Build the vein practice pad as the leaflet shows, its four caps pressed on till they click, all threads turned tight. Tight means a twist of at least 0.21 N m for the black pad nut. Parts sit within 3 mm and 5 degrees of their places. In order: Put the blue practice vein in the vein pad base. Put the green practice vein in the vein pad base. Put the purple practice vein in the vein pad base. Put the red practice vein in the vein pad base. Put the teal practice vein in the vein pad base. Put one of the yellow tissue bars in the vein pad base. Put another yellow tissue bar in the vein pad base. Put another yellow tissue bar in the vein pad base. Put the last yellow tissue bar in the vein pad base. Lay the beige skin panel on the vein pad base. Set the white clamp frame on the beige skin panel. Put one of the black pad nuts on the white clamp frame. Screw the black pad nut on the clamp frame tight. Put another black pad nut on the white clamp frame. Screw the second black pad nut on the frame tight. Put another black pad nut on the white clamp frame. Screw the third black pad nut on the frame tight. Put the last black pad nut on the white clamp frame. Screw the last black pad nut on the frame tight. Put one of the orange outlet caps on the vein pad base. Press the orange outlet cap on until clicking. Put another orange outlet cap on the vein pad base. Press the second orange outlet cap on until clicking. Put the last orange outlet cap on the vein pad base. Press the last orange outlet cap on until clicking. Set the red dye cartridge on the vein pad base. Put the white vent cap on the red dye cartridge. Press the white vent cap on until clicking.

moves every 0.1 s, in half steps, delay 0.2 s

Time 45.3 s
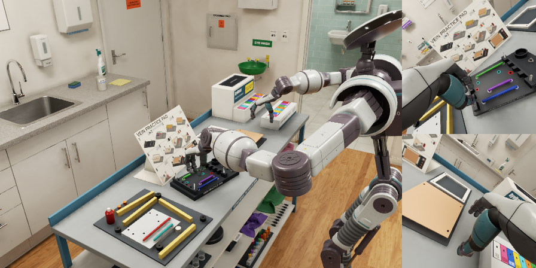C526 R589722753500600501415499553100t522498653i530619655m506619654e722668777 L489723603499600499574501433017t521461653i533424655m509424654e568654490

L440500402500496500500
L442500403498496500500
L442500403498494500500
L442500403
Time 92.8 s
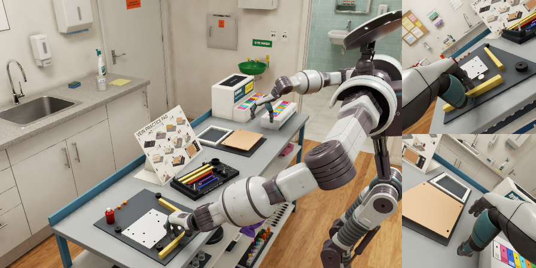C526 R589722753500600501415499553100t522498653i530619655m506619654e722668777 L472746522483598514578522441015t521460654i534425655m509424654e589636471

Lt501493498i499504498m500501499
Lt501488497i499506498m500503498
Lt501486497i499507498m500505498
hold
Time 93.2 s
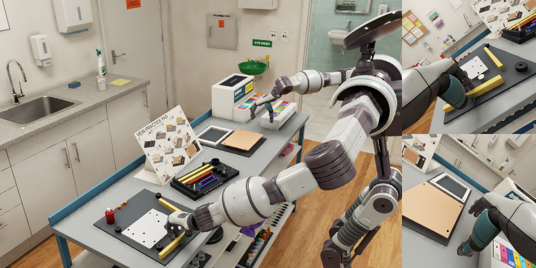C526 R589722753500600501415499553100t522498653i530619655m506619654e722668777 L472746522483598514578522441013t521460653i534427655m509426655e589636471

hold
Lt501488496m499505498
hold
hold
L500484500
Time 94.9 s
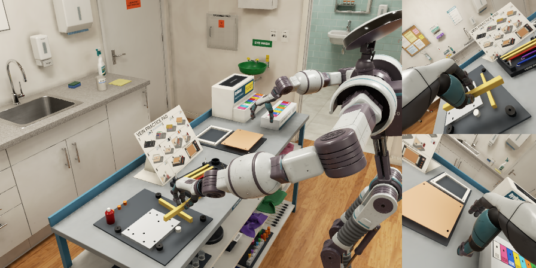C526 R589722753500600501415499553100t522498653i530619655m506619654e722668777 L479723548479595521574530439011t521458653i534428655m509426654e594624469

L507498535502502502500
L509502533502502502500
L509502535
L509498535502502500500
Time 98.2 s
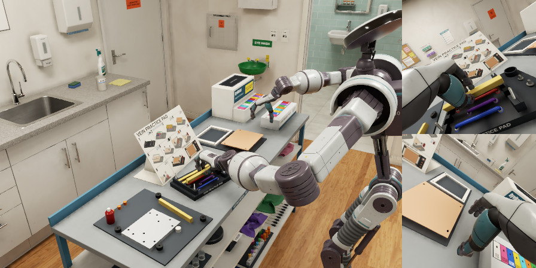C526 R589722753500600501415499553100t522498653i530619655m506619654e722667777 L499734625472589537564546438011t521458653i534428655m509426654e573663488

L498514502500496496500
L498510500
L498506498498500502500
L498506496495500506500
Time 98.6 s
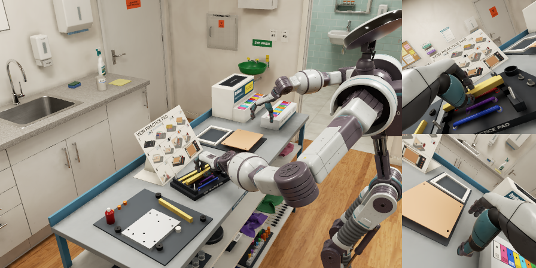C526 R589722753500600501415499553100t522498653i530619655m506619654e722667777 L498736625473589536566545439011t521458653i534428655m509426654e572664489

L500506498495500506500
L502506500494500503500
L502502502490500497500
L500500502485500489500
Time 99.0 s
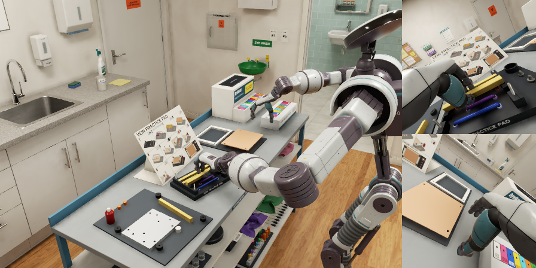C526 R589722753500600501415499553100t522498653i530619655m506619654e722667777 L498737625470589534564545438011t521458653i534428655m509427654e572665489

L497502506481500482500
L493504507480500480500
L495510508483500484500
L495512506489500489500
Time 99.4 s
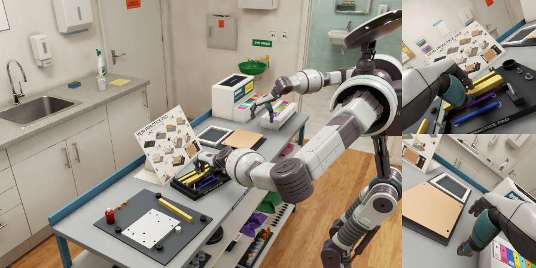C526 R589722753500600501415499553100t522498653i530619655m506619654e722667777 L498738625478594524567533434011t522458653i534428655m509427654e569662492

L498510504
hold
L500500500t501488496
L500500500
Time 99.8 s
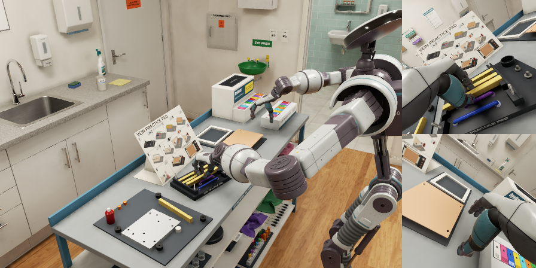C526 R589722753500600501415499553100t522498653i530619655m506619654e722667777 L498740626484597518569524432011t522458653i534428655m509427654e565662495

hold
hold
Lt501494499i499503499m500502499
Lt500500501i500499500m500501500
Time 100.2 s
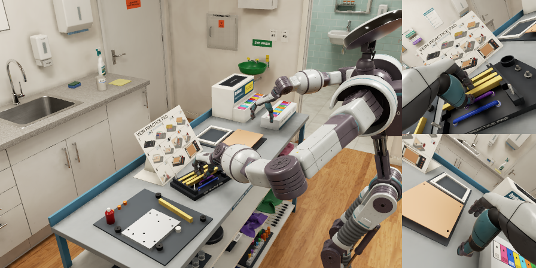C526 R589722753500600501415499553100t522498653i530619655m506619654e722667777 L498740626484597518569524432011t521458653i534428655m509427654e565662496

Lt500501500m500499500
Li500499500
Lt500500499i500499500m500499500
Lt500501500i500499500m500498500
Lt500504500i500495500m500495500
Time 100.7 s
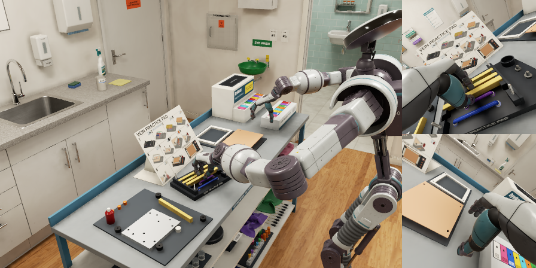C526 R589722753500600501415499553100t522498653i530619655m506619654e722667777 L498740626484597518569524432014t521460654i534426655m509425654e565662496

Lt500503500i500495500m500496500
hold
hold
L500492500t500502500i500498500m500498500
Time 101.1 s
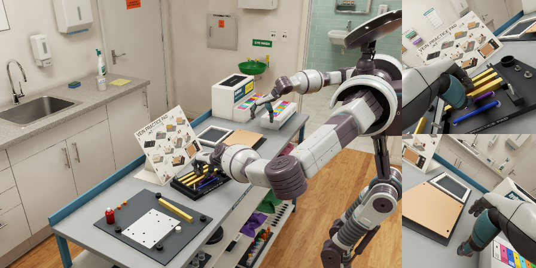C526 R589722753500600501415499553100t522498653i530619655m506619654e722667777 L498740626484597518569524432021t521463653i534422655m509421654e565662495

L500474500
L498458498500490500500
L497452494500476500500
L493456485498464500500
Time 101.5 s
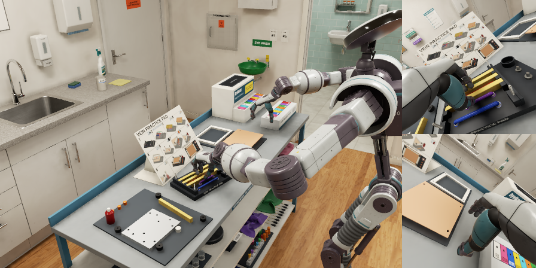C526 R589722753500600501415499553100t522498653i530619655m506619654e722667777 L498738626484597518569524432024t521464653i534420655m509420654e565661495

L484458473498460500500
L475464460500460500500
L471472447500460500500
L467482439498460498500
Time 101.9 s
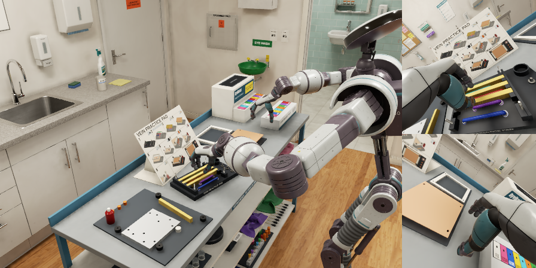C526 R589722753500600501415499553100t522498653i530619655m506619654e722667777 L496729623481597514582524448025t521465653i534419655m509419654e566660494

L465488437498460500500
L463494437498460500500
L463498439498460500500
L461500436498460500500
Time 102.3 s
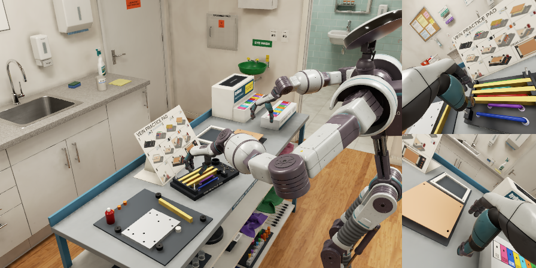C526 R589722753500600501415499553100t522498653i530619655m506619654e722667777 L489725611478597508593523473025t521465653i534419655m509419654e567658492

L463502437498460500500
L463502437498460500500e493500507
L463502437498458500500e491500509
L461504436498458500500
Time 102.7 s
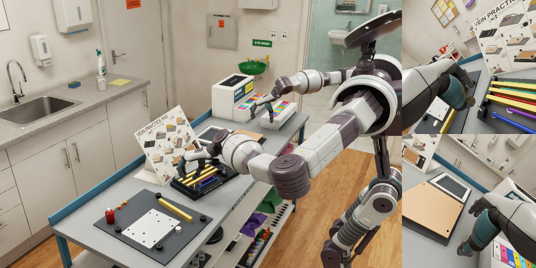C526 R589722753500600501415499553100t522498653i530619655m506619654e722667777 L483724600477597502597523496025t521465653i534419655m509419654e567659492

L463506437498460500500
L463514439498460500500
L463520439498460500500
L467530445498460498500
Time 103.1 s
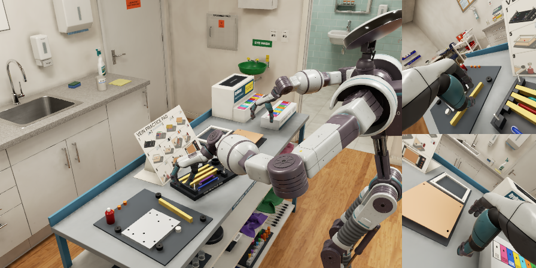C526 R589722753500600501415499553100t522498653i530619655m506619654e722667777 L475725587478597496595523524025t521465653i534419655m509419654e566659494

L472538455498460498500
L481544470498460500500
L486546481498460500500e476536546
L493546491498466500500
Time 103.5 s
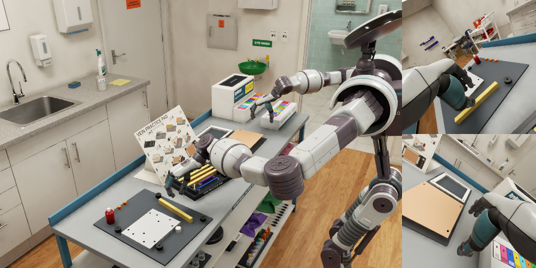C526 R589722753500600501415499553100t522498653i530619655m506619654e722667777 L468730573482598489583522551025t521465653i534419655m509419654e564664498

L496544498498478500500
L500534500498488500500
L500518498
hold
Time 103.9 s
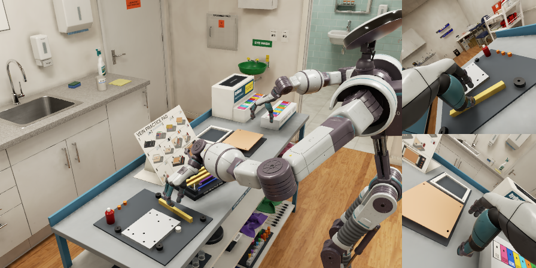C526 R589722753500600501415499553100t522498653i530619655m506619654e722667777 L466739571485598485569522569025t521465653i534419655m509419654e560670506

hold
hold
hold
L500510502
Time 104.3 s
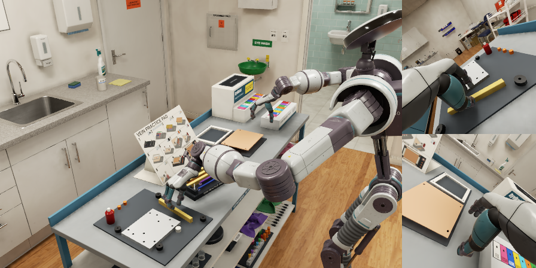C526 R589722753500600501415499553100t522498653i530619655m506619654e722667777 L466741570485597483568522570025t521465653i534419655m509419654e560672507

L500518502
L500522502
L498516500
L500514500
L500514500
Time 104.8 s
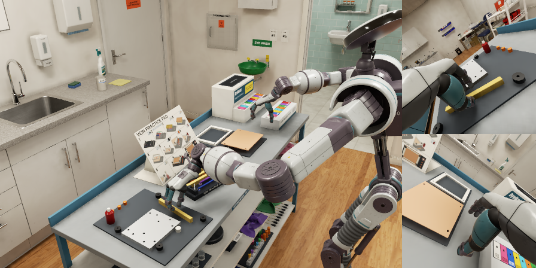C526 R589722753500600501415499553100t522498653i530619655m506619654e722667777 L466744571485598483568522570025t521465653i534419655m509419654e560673508

L500510500
hold
hold
Lt501495500i500505500m500503500
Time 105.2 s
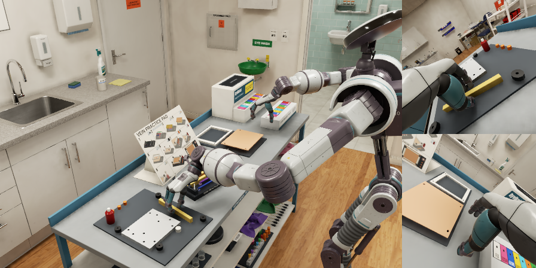C526 R589722753500600501415499553100t522498653i530619655m506619654e722667777 L466747571485598483568522570025t521465653i534419655m509419654e560674508

Lt501494500i500507500m500505500
Lt500494500i500507500m500505500
Lt500495500i500507500m500505500
Lt500498500i500502499m500505500
Lt500501500m500505500
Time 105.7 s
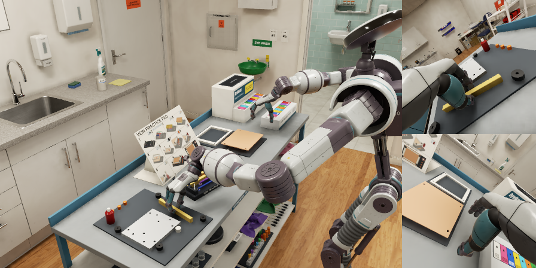C526 R589722753500600501415499553100t522498653i530619655m506619654e722667777 L466747571485597483568522570015t521460653i534425655m509423655e560674508

Lt500496499i499505499m500501499
Lt501490497i499507499m500501498
Lt501486496i499508498m500503498
Lt501486496m500504498
